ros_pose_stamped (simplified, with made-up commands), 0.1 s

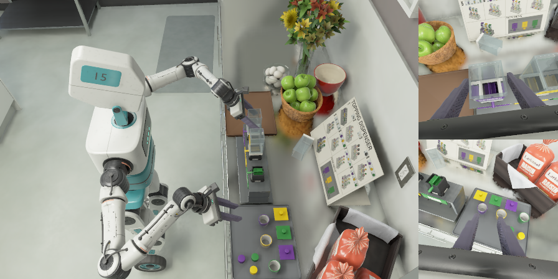R 499 -338 1137, 68 13 -72, 19 -98 0, 41. L 617 113 1138, 61 -1 -79, -1 -100 0, 85. Base. Camera 435 -870 2283, -2 61 -79, 100 -2 -4
right_pose: {position: {x: 0.4993, y: -0.3376, z: 1.1374}, orientation: {x: -0.924, y: -0.087, z: -0.370, w: 0.035}}
right_gripper: {position: 0.0410}
left_pose: {position: {x: 0.6174, y: 0.1129, z: 1.1383}, orientation: {x: 0.946, y: -0.004, z: 0.323, w: 0.003}}
left_gripper: {position: 0.0845}
base: {forward: 0.0000, left: 0.0000, turn_left: 0.000}

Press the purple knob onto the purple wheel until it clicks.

right_pose: {position: {x: 0.5024, y: -0.3523, z: 1.1155}, orientation: {x: -0.947, y: -0.071, z: -0.311, w: 0.032}}
left_pose: {position: {x: 0.6168, y: 0.1120, z: 1.1688}, orientation: {x: 0.943, y: -0.005, z: 0.333, w: 0.001}}
